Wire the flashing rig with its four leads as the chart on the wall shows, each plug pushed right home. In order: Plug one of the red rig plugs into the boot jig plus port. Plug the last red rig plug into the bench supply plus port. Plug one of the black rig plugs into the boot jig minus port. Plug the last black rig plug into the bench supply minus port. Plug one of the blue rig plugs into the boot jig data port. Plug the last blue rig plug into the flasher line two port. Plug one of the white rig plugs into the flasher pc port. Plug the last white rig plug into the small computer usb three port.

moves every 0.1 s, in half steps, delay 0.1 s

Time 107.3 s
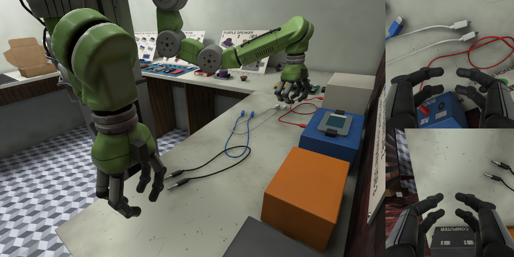C529 R471574317500600500563500578021t518481647i518519647m482519647r482481647e431534378 L590584436508600496594494534021t518518630i518482630m482482630r482518631e517542461

L394506426503550500500
L391506426502552499500
L393506425502552499500
L394508426502552499500
L394508426500552497500
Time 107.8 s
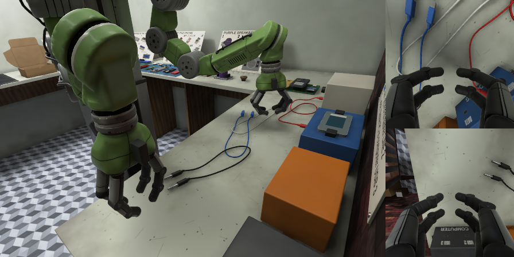C529 R471574317500600500563500578021t518481647i518519647m482519647r482481647e431534378 L563585416509599496599490490021t518518630i518482630m482482630r482518631e498547461

L394508426500552497500
L392508428500552497500
L392506428499552498500
L392506428497552497500
L395508428497550497500
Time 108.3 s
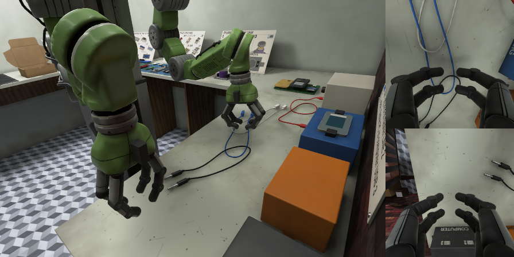C529 R471574317500600500563500578021t518481647i518519647m482519647r482481647e431534378 L535586396511599492583487446021t518518630i518482630m482482630r482518631e488549462

L394510426497546497500
L394510426499540498500
L394512429497532500500
L395514428497524500500
L398518431497518500500
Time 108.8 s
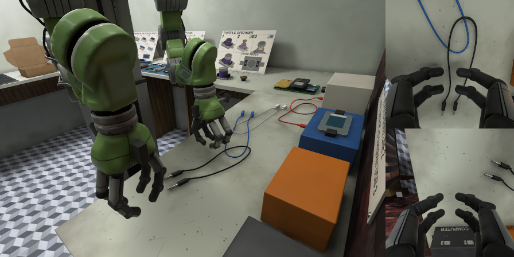C529 R471574317500600500563500578021t518481647i518519647m482519647r482481647e431534378 L508589377510599487558484420021t518518630i518482630m482482630r482518631e485550458

L404516436498516501500
R500498503 L428512453497512503500
L454506468497508503500
L476504486
L490500498
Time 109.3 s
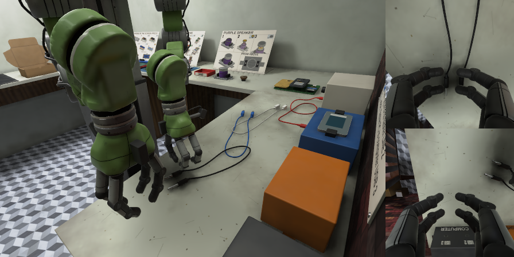C529 R471574317500600500563500578021t518481647i518519647m482519647r482481647e431534378 L489593363509599486550483415021t518518630i518482630m482482630r482518631e482550448

hold
hold
hold
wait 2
R501498504
L501498504
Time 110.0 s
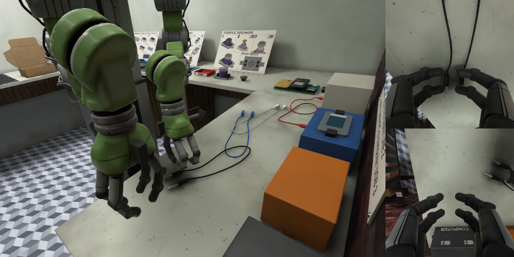C529 R471574317500600500563500578021t518481647i518519647m482519647r482481647e431534378 L489593363508599485549483415021t518518630i518482630m482482630r482518631e482550447

hold
hold
hold
L497512503
L497526503
